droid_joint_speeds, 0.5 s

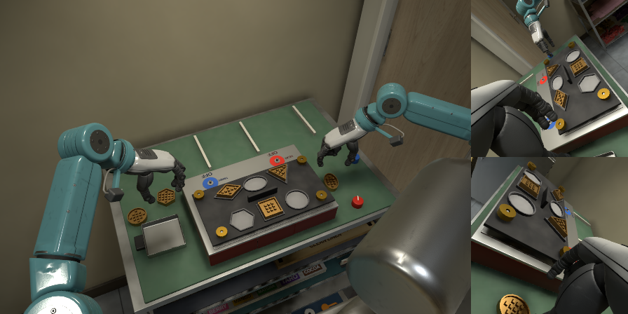R joints 101 50 -80 97 104 -64 -25, 555 -169 922, 0 0 -100, 36 93 0, 37, tips 15 11 124, 15 82 126, 6 43 74. L joints 122 58 -87 82 124 -84 -46, 541 286 1045, 1 1 -100, -26 97 0, 46, tips 15 -16 125, 24 -77 126, 6 -77 126. Torso joints 187. Base. Camera 14 309 1683, 64 -23 -73, -37 -93 -3

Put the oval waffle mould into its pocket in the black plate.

[-0.17, -0.01, -0.01, -0.05, -0.02, 0.09, -0.20, 0.61, 0.000, 0.000, 0.000, 0.000, 0.000, 0.000, 0.000, 0.000, 0.000, 0.00, 0.00, 0.00, 0.00, 0.00, 0.00, 0.00, 0.52, 0.000, 0.000, 0.000, 0.000, 0.000, 0.000, 0.000, 0.000, 0.000, 0.000, 0.000, 0.000, 0.000]
